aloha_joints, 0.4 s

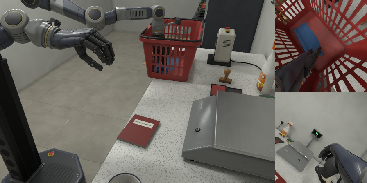R joints 54 72 -78 107 22 -49 53, 621 -172 309, 61 11 -79, 78 13 62, 27, tips 15 26 125, 21 68 125, 4 68 125, -13 69 122, -27 71 109. L joints 13 74 44 23 -35 -87 62, 662 362 103, 9 -66 -75, -6 -75 65, 23, tips 56 -104 74, 24 -129 111, 4 -153 102, -18 -145 97, -35 -115 93. Torso joints 702. Camera 887 -665 550, -28 81 -52, 95 32 -1
[0.219, 1.284, 0.773, 0.401, -0.617, -1.513, 1.086, 0.24, 0.056, -0.104, 0.074, 0.024, -0.129, 0.111, 0.004, -0.153, 0.102, -0.018, -0.145, 0.097, -0.035, -0.115, 0.093, 0.947, 1.255, -1.367, 1.861, 0.390, -0.853, 0.922, 0.29, 0.015, 0.026, 0.125, 0.021, 0.068, 0.125, 0.004, 0.068, 0.125, -0.013, 0.069, 0.122, -0.027, 0.071, 0.109, 0.702]

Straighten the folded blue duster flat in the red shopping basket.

[0.178, 1.257, 0.696, 0.412, -0.684, -1.515, 1.072, 0.24, 0.056, -0.104, 0.075, 0.024, -0.131, 0.109, 0.004, -0.153, 0.102, -0.018, -0.145, 0.097, -0.035, -0.113, 0.096, 0.948, 1.255, -1.367, 1.861, 0.391, -0.852, 0.922, 0.29, 0.015, 0.026, 0.125, 0.021, 0.068, 0.125, 0.004, 0.068, 0.125, -0.013, 0.069, 0.122, -0.028, 0.070, 0.109, 0.702]
